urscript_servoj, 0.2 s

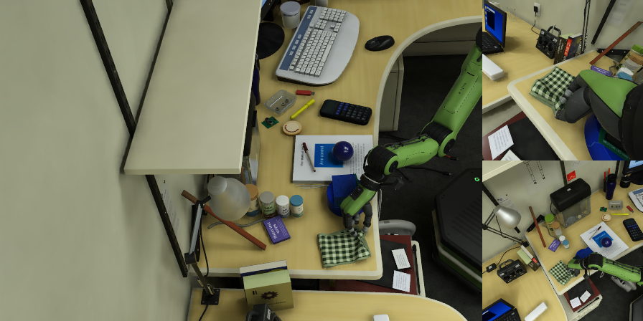R joints 43 -2 77 -78 26, 709 -115 16, 12 30 -95, 94 -33 2, 8, tips 15 30 125, 15 63 126, 6 44 74, -10 40 66. Torso joints 494. Camera 1475 540 1452, -36 -57 -74, -77 63 -12
servoj([0.7482, -0.0410, 1.3423, -1.3638, 0.4613])
rq_move(232)
set_thumb([0.015, 0.030, 0.125])
set_index([0.015, 0.063, 0.126])
set_middle([0.006, 0.044, 0.074])
set_ring([-0.010, 0.040, 0.066])
set_torso([0.494])

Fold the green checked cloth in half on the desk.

servoj([0.7519, -0.0456, 1.3238, -1.3505, 0.4665])
rq_move(255)
set_thumb([0.015, 0.037, 0.125])
set_index([0.016, 0.059, 0.125])
set_ring([-0.010, 0.040, 0.067])
